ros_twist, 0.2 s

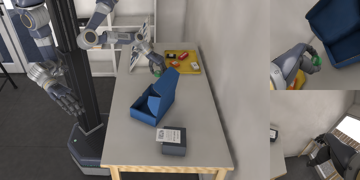R 500 -292 1110, 58 7 -81, 81 11 58, 88, tips 15 -5 125, 21 98 126, 4 98 125, -12 99 122, -28 99 105. L 384 293 937, 12 5 -99, -92 -38 -13, 40, tips 15 -17 124, 24 -71 125, 7 -74 125, -10 -42 56, -22 -42 51. Base. Camera 1172 -515 1768, -60 47 -65, 65 76 -5

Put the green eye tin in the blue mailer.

right_twist: {linear: {x: 0.000, y: -0.002, z: -0.001}, angular: {x: 0.00, y: 0.00, z: 0.00}}
right_gripper: {position: 0.088}
right_thumb: {thumb_x: 0.000, thumb_y: 0.000, thumb_z: 0.000}
right_index: {index_x: 0.000, index_y: 0.000, index_z: 0.000}
right_middle: {middle_x: 0.000, middle_y: 0.000, middle_z: 0.000}
right_ring: {ring_x: 0.000, ring_y: 0.000, ring_z: 0.000}
right_little: {little_x: 0.000, little_y: 0.000, little_z: 0.000}
left_twist: {linear: {x: 0.085, y: -0.217, z: -0.028}, angular: {x: 0.01, y: 0.00, z: -0.17}}
left_gripper: {position: 0.025}
left_thumb: {thumb_x: 0.000, thumb_y: 0.000, thumb_z: 0.000}
left_index: {index_x: 0.000, index_y: 0.000, index_z: 0.000}
left_middle: {middle_x: 0.000, middle_y: 0.000, middle_z: 0.000}
left_ring: {ring_x: 0.000, ring_y: 0.000, ring_z: 0.000}
left_little: {little_x: 0.000, little_y: 0.000, little_z: 0.000}
cmd_vel: {linear: {x: 0.000, y: 0.000}, angular: {z: 0.00}}
